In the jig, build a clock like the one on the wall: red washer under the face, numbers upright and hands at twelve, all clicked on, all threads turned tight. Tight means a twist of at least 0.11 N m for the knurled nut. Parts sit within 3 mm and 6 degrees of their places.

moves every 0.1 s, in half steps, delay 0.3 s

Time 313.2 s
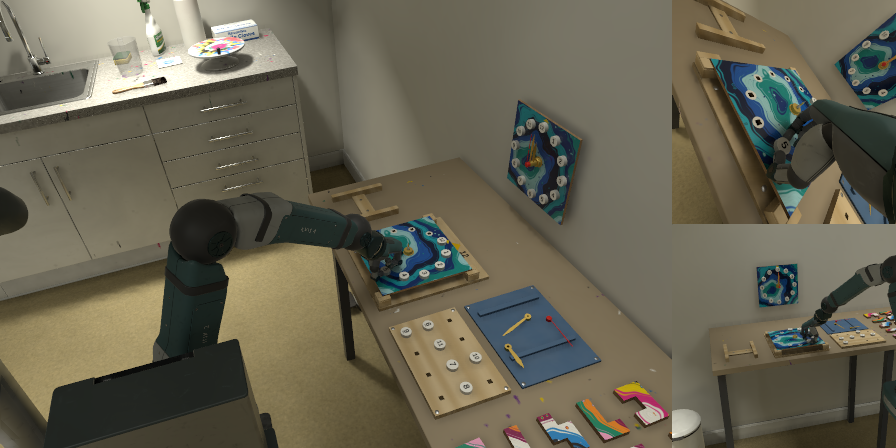C537 R512710474500600500572500570011t518527606i518563607m507544568e434611398

Rt499496500i499504500
hold
Ri500504500
Rt500501500i500503500m500500503
Rm500500504
R489496509t500501500m500500505
R489490509
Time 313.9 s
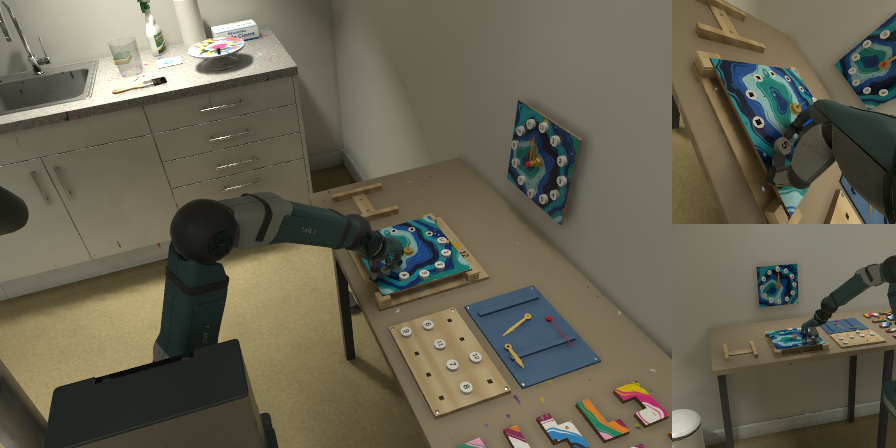C537 R512710474500600500572500570017t517524606i517567607m507544568e434611398

R488484510
R488482510m500500501
R488486510
hold
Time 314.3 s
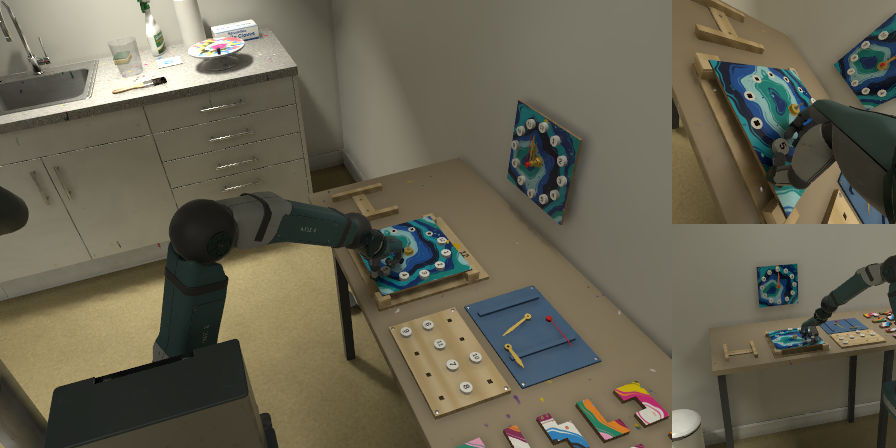C537 R512709474500600500572500570016t517525606i517569607m507544573e434611397

hold
hold
R485502508t501505500i500495500
R482502508
hold
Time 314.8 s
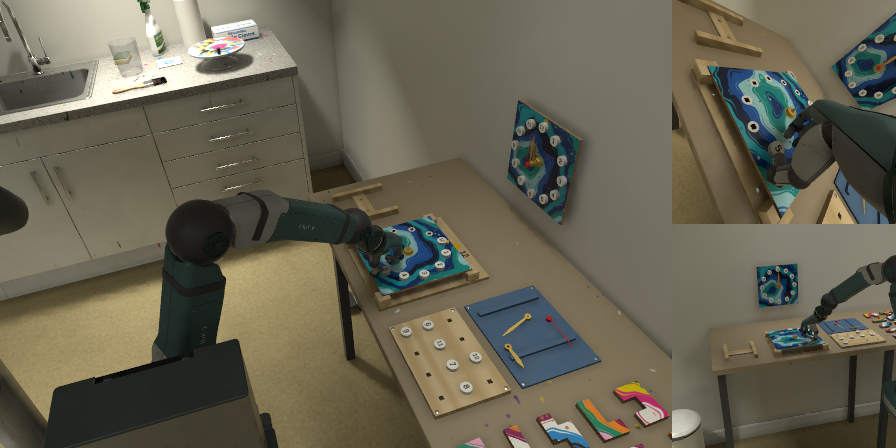C537 R512706474500600500572500570016t517525606i517569607m507544574e433610396

Ri500495500
Rt500501500i501495500
Rt500497500
Ri501495500
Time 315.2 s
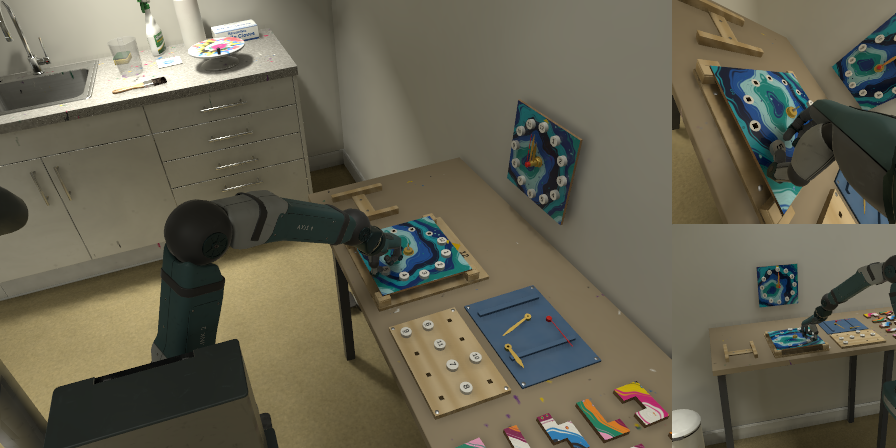C537 R512706474500600500572500570009t518530606i518564607m507544574e432610396

Ri500495500
Ri500495500
Ri500495500
R488506510i501495500
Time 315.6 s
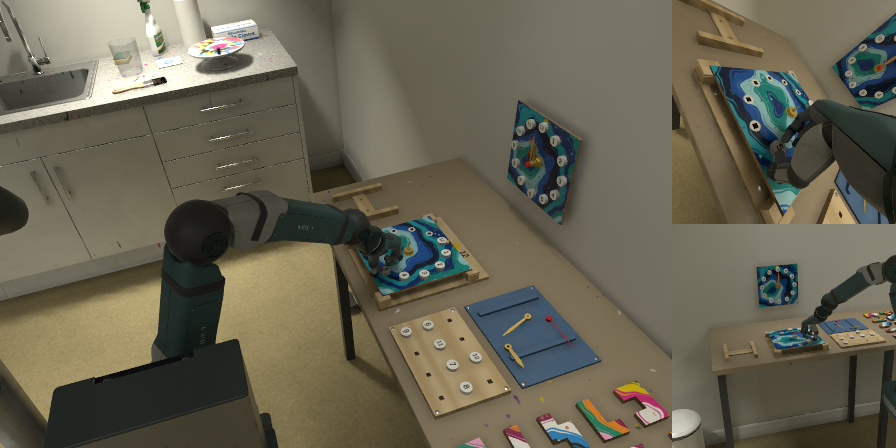C537 R512706474500600500572500570008t518528606i519558608m507544574e432610396

R488510510t500502499i500498499
R486512509t500510497i501493495m500500498
R486512509t500505500i500499500m499500500
R488514508t500504501
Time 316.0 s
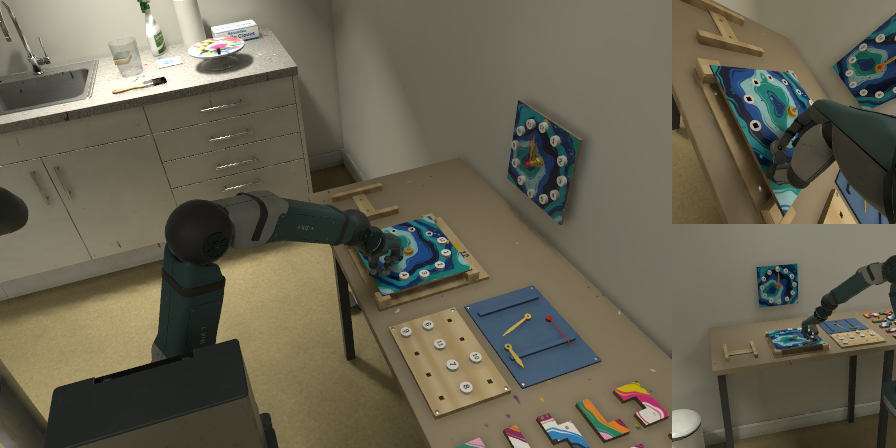C537 R512707474500600500572501570006t518527606i519553608m507544574e432610396

R488518508t500502502
R486522509t500503502m500500501
R486528509t500503502
R486532509t500503502
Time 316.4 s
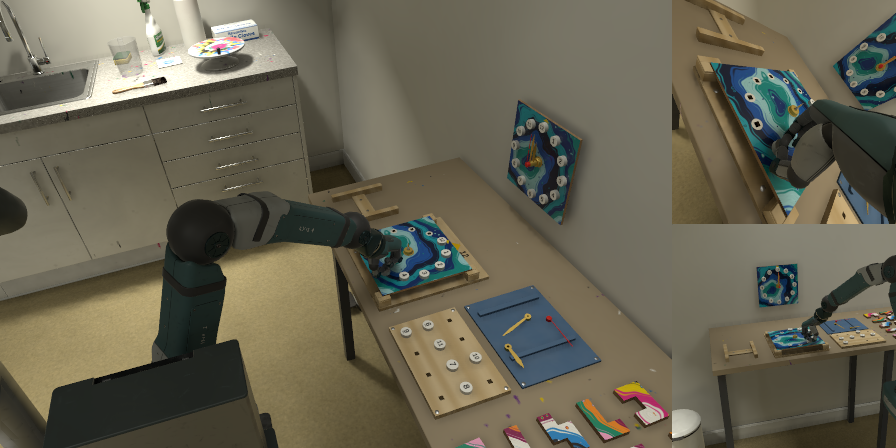C537 R512708474500600500572500570000t518535605i520549605m506544573e433611397

R486536509497500500500t500503502
hold
hold
R489516509t501494502i498513503
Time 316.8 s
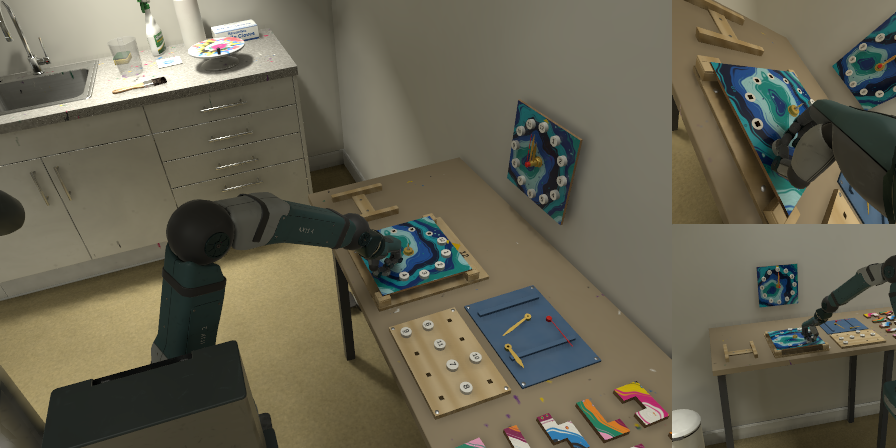C537 R512708474501600501572499570000t517537604i520550605m506543574e433611397

R489494509t500484502i497526503
R489474509t500481503i496529502
R488454508t500485501i497523500
R491452513t500496500i499503500
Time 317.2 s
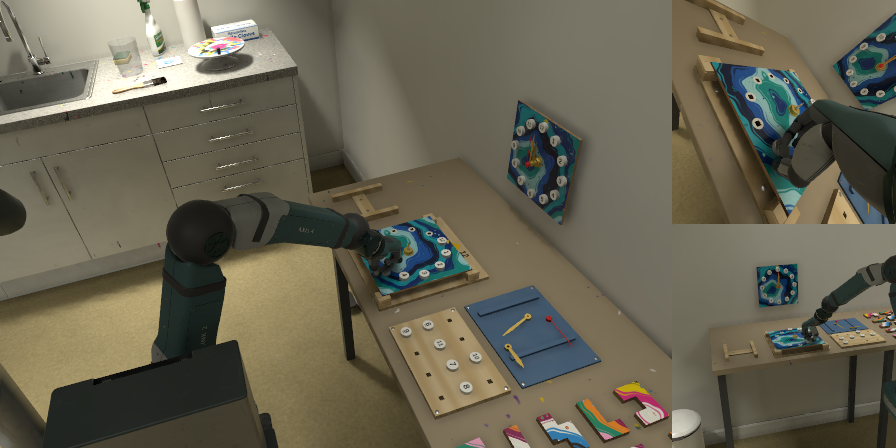C537 R512708474500600500572500570000t517536604i519553605m506544574e433611397

R494462521t500502500i501494501
R500478533499500499500
R506488541499498499500i501495500
R509496546
